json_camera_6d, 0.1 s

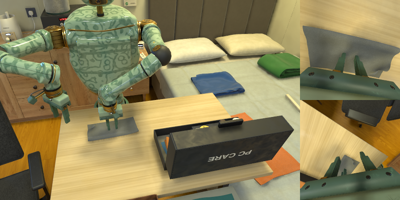R -374 72 969, 0 81 59, -84 -32 44, 60. L -189 136 1158, 0 81 59, -97 15 -20, 27. Base. Camera 811, 0 -81 -59
{"right": {"position": [-0.374, 0.072, 0.969], "rotation": [-0.545, 0.496, -0.676, -0.838, -0.321, 0.441], "gripper": 0.060}, "left": {"position": [-0.189, 0.136, 1.158], "rotation": [0.248, 0.568, -0.785, -0.969, 0.146, -0.200], "gripper": 0.027}, "base": [0.000, 0.000, 0.000]}

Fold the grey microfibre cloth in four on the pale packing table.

{"right": {"position": [-0.374, 0.072, 0.969], "rotation": [-0.545, 0.496, -0.676, -0.838, -0.321, 0.440], "gripper": 0.060}, "left": {"position": [-0.189, 0.138, 1.159], "rotation": [0.248, 0.571, -0.783, -0.969, 0.146, -0.201], "gripper": 0.020}, "base": [0.000, 0.000, 0.000]}
